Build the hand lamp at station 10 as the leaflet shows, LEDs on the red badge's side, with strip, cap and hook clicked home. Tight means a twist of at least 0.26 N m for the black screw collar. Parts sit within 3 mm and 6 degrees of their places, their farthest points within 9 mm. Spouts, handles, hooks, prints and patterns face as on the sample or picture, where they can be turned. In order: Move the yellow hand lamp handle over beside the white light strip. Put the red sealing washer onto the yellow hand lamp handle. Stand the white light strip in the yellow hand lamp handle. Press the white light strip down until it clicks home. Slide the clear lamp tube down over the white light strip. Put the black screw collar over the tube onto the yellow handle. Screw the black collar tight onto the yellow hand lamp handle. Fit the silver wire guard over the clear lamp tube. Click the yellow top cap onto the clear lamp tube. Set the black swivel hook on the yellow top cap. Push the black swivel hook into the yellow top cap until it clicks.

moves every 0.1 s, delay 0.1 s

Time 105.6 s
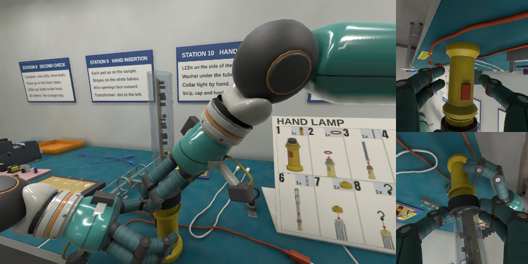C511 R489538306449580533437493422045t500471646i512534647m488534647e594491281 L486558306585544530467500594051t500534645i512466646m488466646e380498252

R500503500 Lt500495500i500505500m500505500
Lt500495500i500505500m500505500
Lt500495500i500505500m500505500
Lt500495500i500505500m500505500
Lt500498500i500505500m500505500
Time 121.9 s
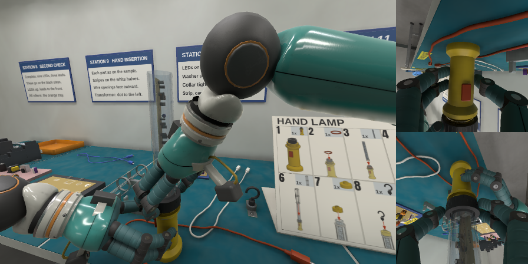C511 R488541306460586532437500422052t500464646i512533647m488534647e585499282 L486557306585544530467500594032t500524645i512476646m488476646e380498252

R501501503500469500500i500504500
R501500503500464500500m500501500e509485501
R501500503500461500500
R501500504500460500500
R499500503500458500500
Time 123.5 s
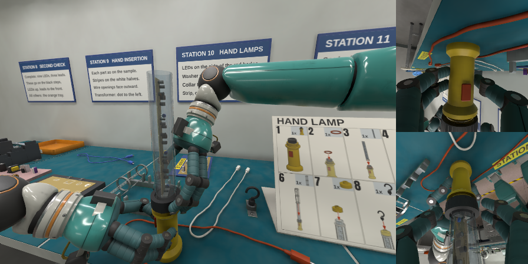C511 R487541308462586466567500426060t500461646i512538647m488538647e573493286 L486557306585544530467500594032t500524645i512476646m488476646e380498252

Rt500505500i500495500m500495500
Rt500505500i500495500m500494500
Rt500505500i500495500m500494500
Rt500500499i500495500m500494500
R500500499500502500500t500503499i500499500m500498499
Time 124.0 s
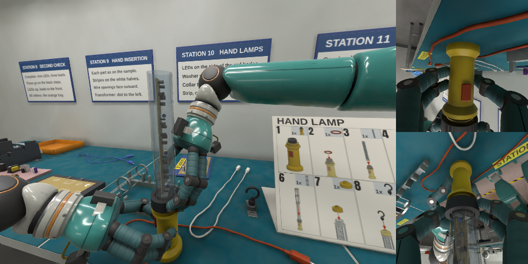C511 R487541308461586466566500425048t500466646i512531647m488532647e573493286 L486557306585544530467500594032t500524645i512476646m488476646e380498252

R500500499500509500500t500510498i500494499m500493498
R501500499500518500500t500518496i500490498m500489497
R502500497500528500500t500520495i500487497m500486497e527499494
R502500496500535499500
R501500496500540500500t500519495i500486497m500485497
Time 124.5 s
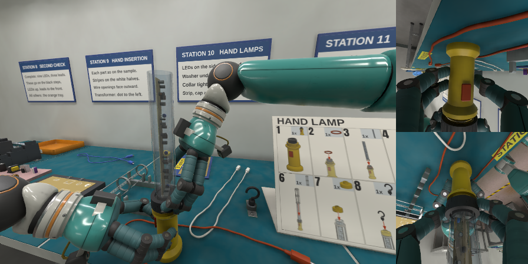C511 R488541307453586481538500408045t500468645i512530647m488531647e580493285 L486557306585544530467500594032t500524645i512476646m488476646e380498252

R501500496500541500500
R501500495499540500500e512511493
R499500496499540500500e501528492
R499500497500540501500e493527494
R499500497500537501500
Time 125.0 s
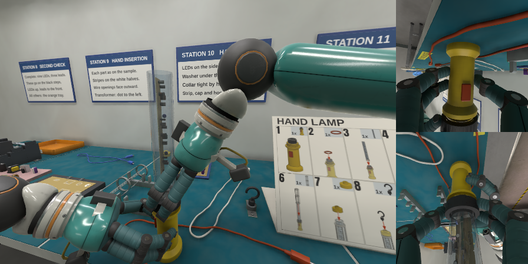C511 R488541306452586518465500406045t500468645i512530647m488531647e589498281 L486557306585544530467500594032t500524645i512476646m488476646e380498252

R499499498500529500500
R499499499499521500500
R500499500500511500500
R500500500500504500500
hold
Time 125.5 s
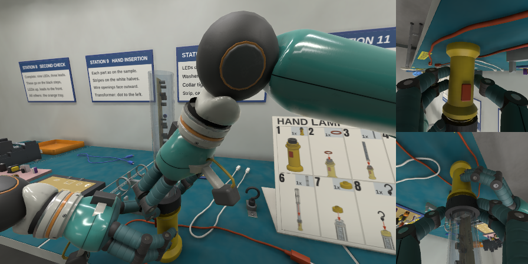C511 R486540307462586535433500426045t500468645i512530647m488531647e583502284 L485557307584544532465500594032t500524645i512476646m488476646e380497251

hold
Rt500514497i500490498m500489498
R501499500500499500500t500505499i500496499m500496499
Rt500499500i500501500m500501500
Rt500498500i500502500m500502500
R500499500500494500500t500497500i500503500m500503500
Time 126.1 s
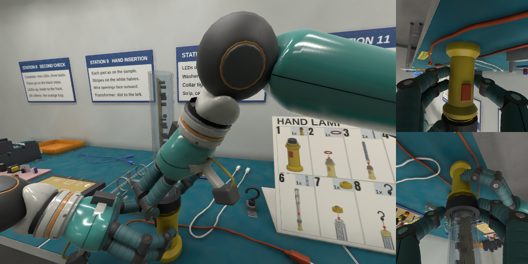C511 R488541306462586535432500427048t500466646i512531647m488532647e584503281 L486558306585544530467500594032t500524645i512476646m488476646e380498252

R501500501500486500500t500496500i500504500m500504500
R502500502500477500500t500494500i500506500m500506500
R502501502500469500500t500496500m500504500
R501500503500463500500t500498500
R500500503500459500500
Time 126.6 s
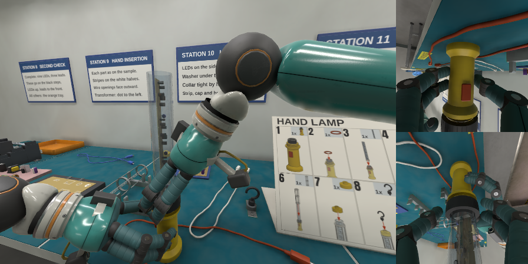C511 R488541306452586517465500406060t500461646i512537647m488538647e588500280 L486558306585544530467500594032t500524645i512476646m488476646e380498252

R500500504500458500500
R499500504500457500500
R499500504501458500500
R498500502501462500500
R498500502500468500500
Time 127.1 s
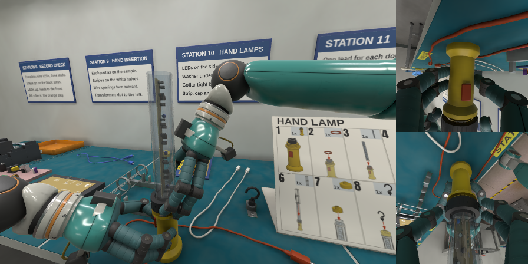C511 R488541307454586479541500409060t500461646i512538647m488538647e582496283 L486558306585544530467500594032t500524645i512476646m488476646e380498252

R498500501500476500500
R499500501500486500500
R500500500500494500500
hold
hold
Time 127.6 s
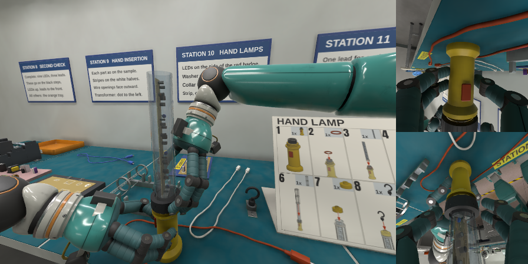C511 R487541307462586465567499425060t500461646i512538647m488538647e572495286 L486558306585544530467500594032t500524645i512476646m488476646e380498252

R500500500501501500500t500504500i500496500m500495500
Rt500505500i500495500
Rt500505500i500495500m500495500
Rt500505500i500495500m500494500
Rt500505500i500495500m500494500
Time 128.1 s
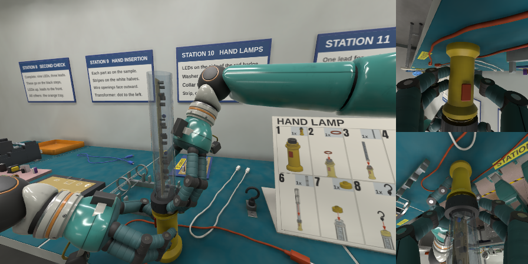C511 R487541307462586466566500425051t500465646i512534647m488534647e572495286 L486558306585544530467500594032t500524645i512476646m488476646e380498252

Rt500500499i500495500m500494500
R501500499500506500500t500501499i500499499m500498499
R501500499500515500500t500508498i500495499m500494498e516500497
R501500499500524500500t500516497i500491498m500490497
R502500497500531500500t500520495i500487497m500486496
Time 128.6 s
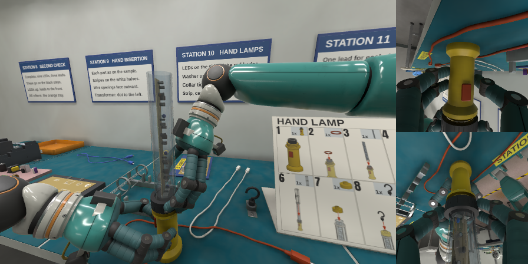C511 R488541307457586473554500416047t500466645i512530646m488531647e576495285 L486558306585544530467500594032t500524645i512476646m488476646e380498252

R502500496500537500500
R501500496500540500500m500485496
R500500496499542500500
R500500496499542501500
R499500496499539501500
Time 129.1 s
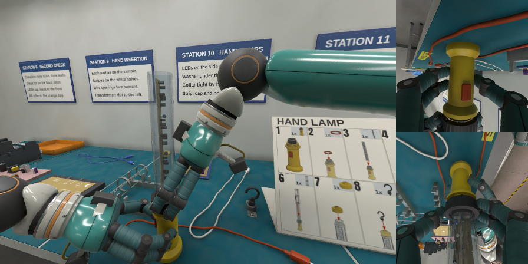C511 R488541306450586508486500401045t500467645i512529646m488530646e589496281 L486558306585544530467500594032t500524645i512476646m488476646e380498252

R499500497499535500500
R499500498500528500500
R499499499500520500500
R500499499500510500500
R500499500500503500500
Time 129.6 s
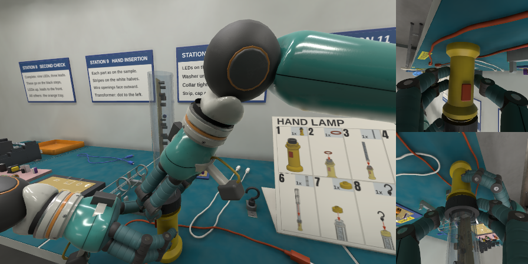C511 R488541306460586532439500421045t500467645i512529646m488530646e586499281 L486558306585544530467500594032t500524645i512476646m488476646e380498252

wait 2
Rt500514497i500491498m500489498
Rt500505499i500497499m500496499
Rt500499500i500501500m500501500
R501500500500499500500t500498500i500502500m500502500
R501500500500494500500t500497500i500503500m500503500
R501500500499487500500t500496500i500504500m500504500
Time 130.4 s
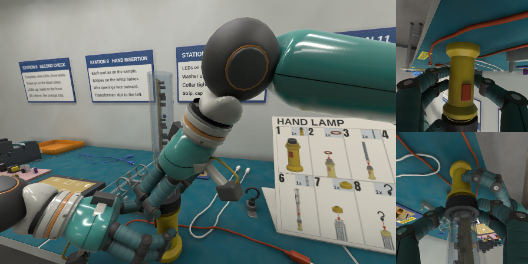C511 R488541306460586532439501421049t500465645i512531646m488532647e585499282 L486558306585544530467500594032t500524645i512476646m488476646e380498252

R501500501499478500500t500495500i500506500m500506500
R501500502500471500500t500497500
R501500503500466500500m500503500e506485502
R501501504500462500500
R500500505500460500500
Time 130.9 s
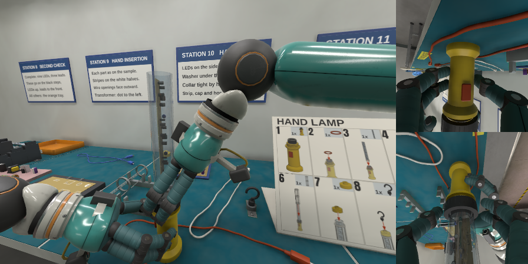C511 R488541306452586514471500404059t500461645i512537646m488538647e589494282 L486558306585544530467500594032t500524645i512476646m488476646e380498252

R499500503500458500500
R498500503500460501500
R498500502500465501500
R499500502501471500500
R499500501501478500500
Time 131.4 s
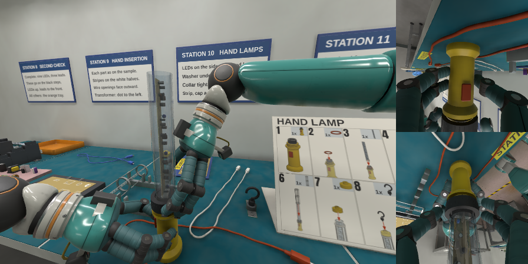C511 R488541307454586478543499410060t500461645i512538646m488538647e579493285 L486558306585544530467500594032t500524645i512476646m488476646e380498252

R499500501500486500500
hold
hold
hold
Rt500505500i500495500m500495500
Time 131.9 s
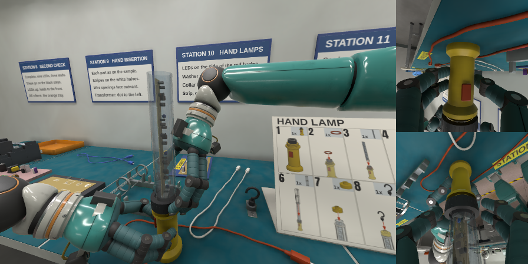C511 R487541307462586466566500425060t500461645i512538646m488538647e572493286 L486558306585544530467500594032t500524645i512476646m488476646e380498252

hold
Rt500505500m500495500
Rt500505500i500495500m500495500
Rt500505500i500495500m500495500
R500500500500501500500t500499500m500495500 Lm500528488
R500500499500506500500t500501500i500500501m500499500
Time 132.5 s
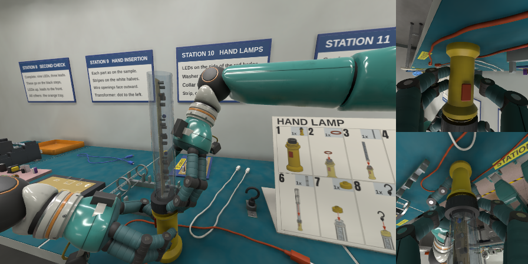C511 R487541308462586466566500425048t500466646i512531646m488532647e573493286 L486558306585544530467500594032t500524645i512476646m488476646e380498252

R501500499500514500500t500508498i500496499m500495499
R501500498500524500500t500516497i500491498m500491498e525500495
R501500497500531500500t500520495i500487497m500486497
R502500496500537500500t500518495
R501500496500540500500t500518495i500486497m500485497
